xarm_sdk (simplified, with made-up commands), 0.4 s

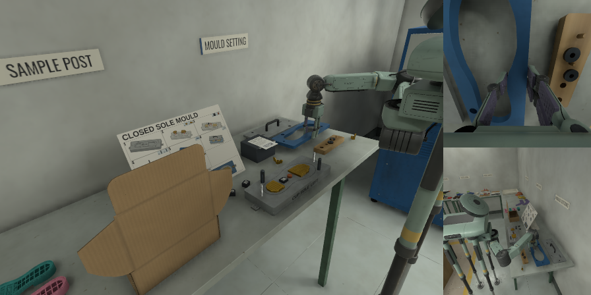R 617 -101 45, 2 0 -100, -100 -4 -2, 36. Base. Camera 26 880 531, 73 -53 -44, -62 -78 -9
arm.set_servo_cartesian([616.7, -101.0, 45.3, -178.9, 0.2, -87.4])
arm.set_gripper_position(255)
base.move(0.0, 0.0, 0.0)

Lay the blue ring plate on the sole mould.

arm.set_servo_cartesian([616.7, -101.0, 55.3, -177.3, 0.3, -87.4])
arm.set_gripper_position(171)
base.move(0.0, 0.1, 0.0)
